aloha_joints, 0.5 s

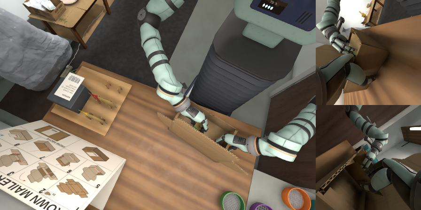R joints 40 40 -52 96 103 -41 -48, 444 -19 53, 19 39 -90, 3 92 40, 19, tips 12 24 104, 17 55 105, 3 55 105. L joints 19 18 -17 102 72 -86 -45, 455 104 15, 38 0 -92, 0 100 -1, 6, tips 12 -30 103, 17 -48 103, 3 -50 104. Torso joints 262. Base. Camera 633 -72 662, -27 -20 -94, -56 83 -2
[0.334, 0.320, -0.304, 1.782, 1.263, -1.505, -0.792, 0.08, 0.012, -0.030, 0.103, 0.017, -0.048, 0.103, 0.003, -0.050, 0.104, 0.697, 0.696, -0.902, 1.682, 1.794, -0.717, -0.846, 0.23, 0.012, 0.024, 0.104, 0.017, 0.055, 0.105, 0.003, 0.055, 0.105, 0.262, 0.000, 0.000, 0.000]

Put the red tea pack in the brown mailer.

[0.334, 0.315, -0.306, 1.757, 1.251, -1.492, -0.812, 0.00, 0.014, -0.038, 0.101, 0.017, -0.045, 0.103, 0.003, -0.050, 0.104, 0.776, 0.852, -0.939, 1.837, 1.657, -0.767, -0.541, 0.33, 0.013, 0.019, 0.104, 0.018, 0.058, 0.105, 0.004, 0.059, 0.105, 0.261, 0.000, 0.000, 0.000]
